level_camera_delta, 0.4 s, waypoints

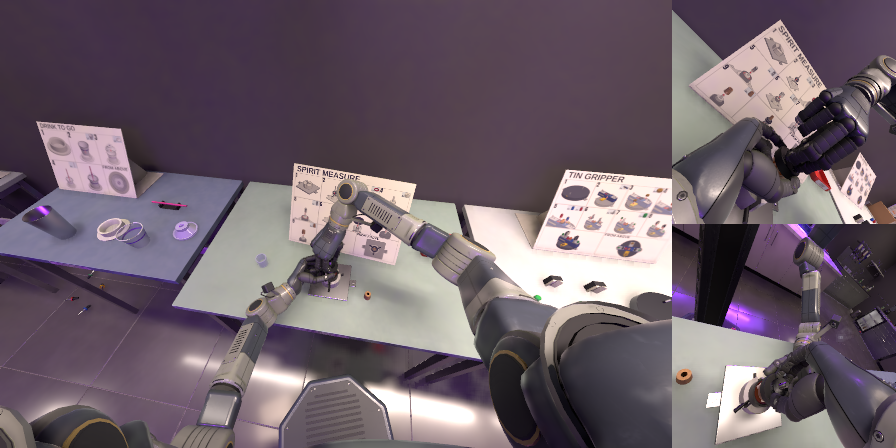R -18 611 355, -1 100 1, -64 0 -77, 19, tips 16 27 124, 24 62 125, 6 61 126, -10 42 57, -22 41 51. L -21 634 356, 99 0 14, 14 0 -99, 28, tips 15 -17 124, 16 -75 125, 7 -45 62, -10 -43 56, -22 -42 50. Base. Head -9 50. Camera 730, 0 76 64, 100 0 0

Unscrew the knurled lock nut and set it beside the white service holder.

R500500501500397499486t497515495i499491497m500491497r500501499l500501500 L499501500500500500485t499482496i501517497m500501501r500500500l500500500 B500500500 E500500
